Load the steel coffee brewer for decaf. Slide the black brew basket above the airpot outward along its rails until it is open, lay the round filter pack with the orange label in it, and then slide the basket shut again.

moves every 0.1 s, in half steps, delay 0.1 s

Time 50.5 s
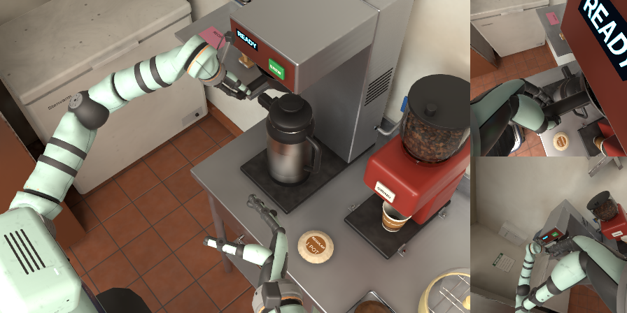C554 R488648333422498563560525576081t513490603i518589604m503590605e514706248 L491714457578562490547433443014t512472604i517444605m503447605e400699435

L508496509
L505494507
hold
hold
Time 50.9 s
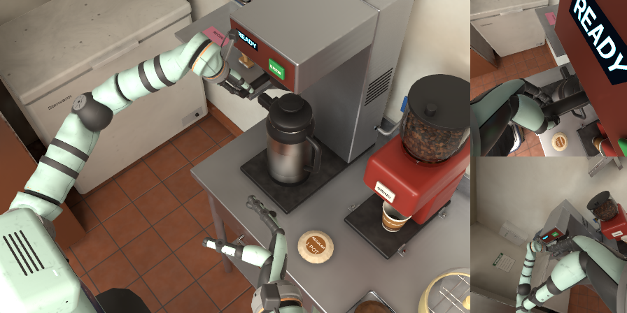C554 R488648332422498563560525576081t513490603i518589604m503590605e514706248 L493713458578562490547433443013t511471603i517444605m502447605e403698433

hold
Lt502492497i500507498m501504498
Lt501500500i501500500m500500501
Lt500501500i500499500m500499500
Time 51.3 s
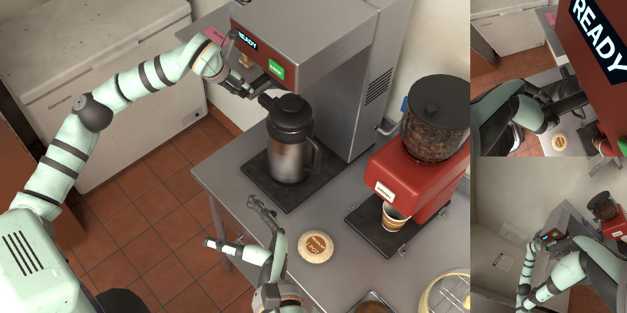C554 R488648333422498563560525576081t513490603i518589604m503590605e514706249 L493713458578562490547433443014t511471603i517443605m503447606e404698433

Lt501502500i500499500m500498500
Lt501502500i500498500m500498499
Lt501503500i500497500m500497500
L494496498t501509501i500493500m500492500
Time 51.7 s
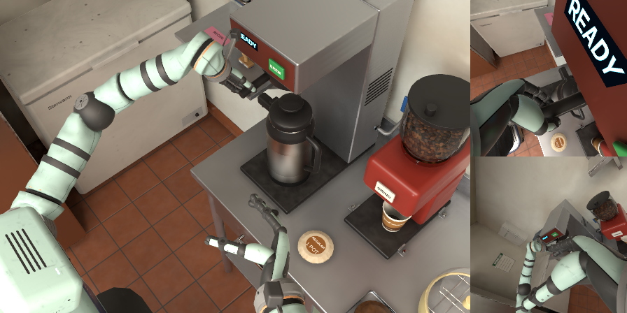C554 R489648333422498563560525576081t513490603i518589604m503590605e514706248 L494713459578562491547433443019t511474603i517441605m502445606e404698433

Li500495500
Lt501507501i500499500m501495500
hold
Lt501502500
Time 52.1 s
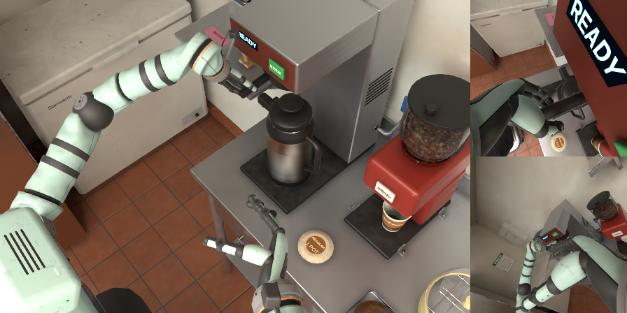C554 R488648333422498563560525576081t513490603i518589604m503590605e514706248 L493713458578562491547433443033t512482604i517436606m503437606e404698433

Lm500500499
L490492502t500505500i501496500m500496499
L479480507t500510500i501490500m500491500
L469472506t500513500i501487500m500488500
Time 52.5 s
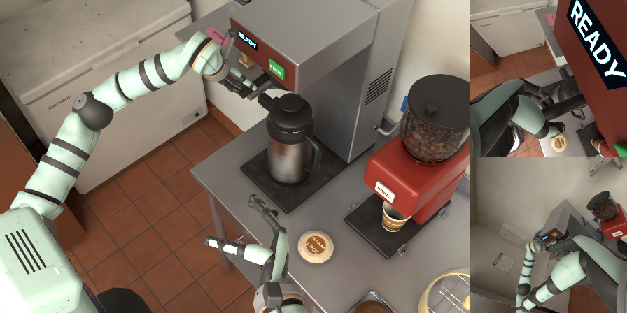C554 R488648333422498563560525576081t513490603i518589604m503590605e514706248 L492712459578562491547433443037t512485604i517436606m503436605e403698433

L462468503
L452472492
L440480475m500498500
L432488460
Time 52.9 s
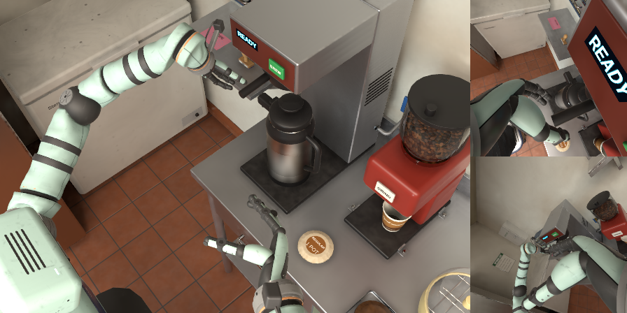C554 R488648333422498563560525576081t513490603i518589604m503590605e514706248 L485707459578562491547433443059t512496604i518425606m503425605e396695435

L424490451
L425490450
L432490453
L446492462
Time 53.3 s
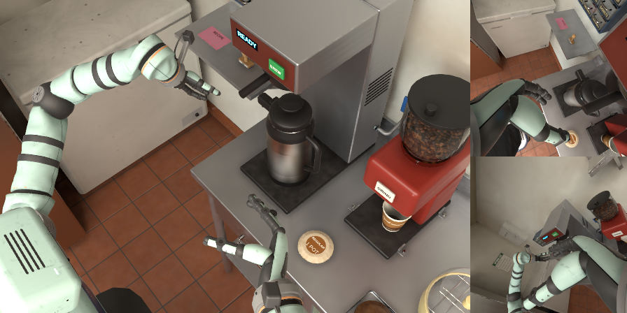C554 R488648333422498563560525576081t513490603i518589604m503590605e514706248 L468705448578562492547433443060t512497604i518424606m503425605e381694439

L460494473
L477496484
hold
L497498497
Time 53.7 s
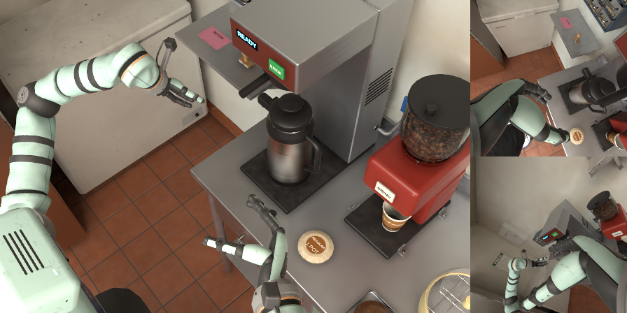C554 R488648333422498563560525576081t513490603i518589604m503590605e514706248 L461704443578562491547433443060t512497604i518424606m503425605e373694439

hold
hold
hold
hold
hold
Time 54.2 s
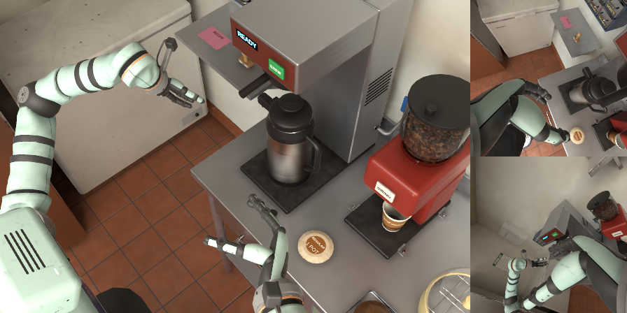C554 R488648333422498563560525576081t513490603i518589604m503590605e514706248 L461704443578562491547433443060t512497604i518424606m503425605e373693439

hold
hold
hold
L496498499
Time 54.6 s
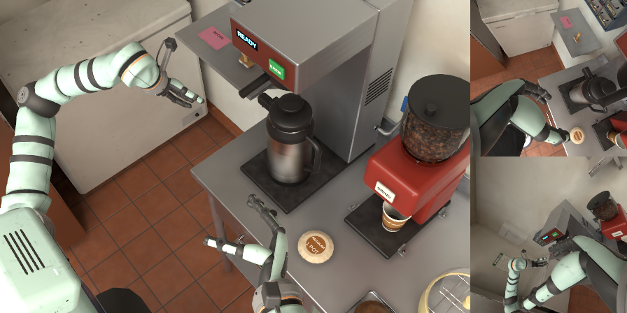C554 R488648333422498563560525576081t513490603i518589604m503590605e514706248 L461704443578562491547433443060t512497604i518424606m503425605e373693439

hold
hold
hold
hold
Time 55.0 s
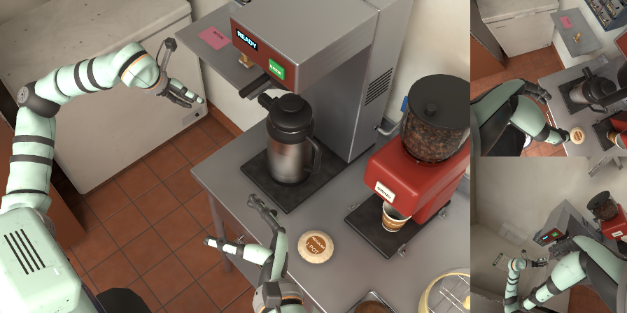C554 R488648333422498563560525576081t513490603i518589604m503590605e514706248 L461704443578562491547433443060t512497604i518424606m503425605e372694439

done
